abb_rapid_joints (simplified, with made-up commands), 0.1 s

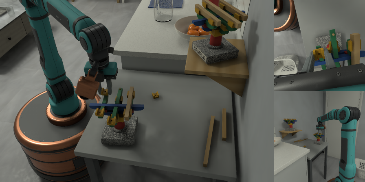R joints 43 0 98 0 82 45, 492 -405 181, 0 1 -100, 100 2 0, 27. Base. Camera 762 -1138 805, -15 76 -64, 99 14 -7
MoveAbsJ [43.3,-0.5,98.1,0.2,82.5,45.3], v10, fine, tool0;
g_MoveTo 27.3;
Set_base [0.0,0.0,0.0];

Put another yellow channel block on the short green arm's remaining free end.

MoveAbsJ [43.2,-0.5,99.0,0.2,81.6,45.4], v50, fine, tool0;
g_MoveTo 1.4;
